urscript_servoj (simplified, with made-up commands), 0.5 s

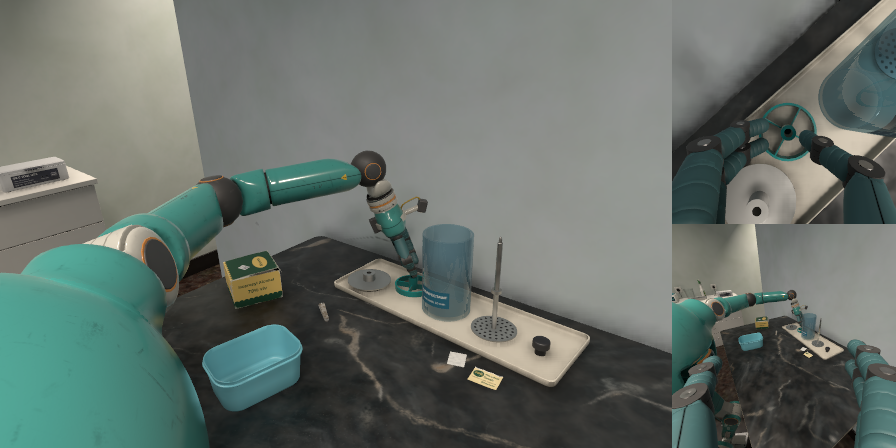R joints 64 56 26 106 128 -93 63, 429 -216 360, 1 98 -22, 100 0 2, 126, tips 0 -75 146, 12 74 147, -12 74 147. L joints 49 88 -13 78 -90 73 -104, 572 543 59, 35 -9 -93, -27 -96 -1, 31, tips 0 24 145, 12 -24 147, -12 -24 147. Torso joints 344. Base. Camera 217 -264 508, 22 90 -37, 96 -26 -6
right: servoj([1.1221, 0.9831, 0.4625, 1.8578, 2.2423, -1.6182, 1.1029])
right: rq_move(0)
right: set_thumb([0.000, -0.075, 0.146])
right: set_index([0.012, 0.074, 0.147])
right: set_middle([-0.012, 0.074, 0.147])
left: servoj([0.8597, 1.5330, -0.2220, 1.3537, -1.5685, 1.2828, -1.8237])
left: rq_move(193)
left: set_thumb([0.000, 0.024, 0.145])
left: set_index([0.012, -0.024, 0.147])
left: set_middle([-0.012, -0.024, 0.147])
set_torso([0.344])
set_base([0.000, 0.000, 0.0000])

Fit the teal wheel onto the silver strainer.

left: servoj([1.0629, 1.4414, -0.3759, 1.2652, -1.6845, 1.4509, -1.8025])
left: rq_move(227)
left: set_thumb([0.000, 0.016, 0.145])
left: set_index([0.012, -0.014, 0.147])
left: set_middle([-0.012, -0.014, 0.147])
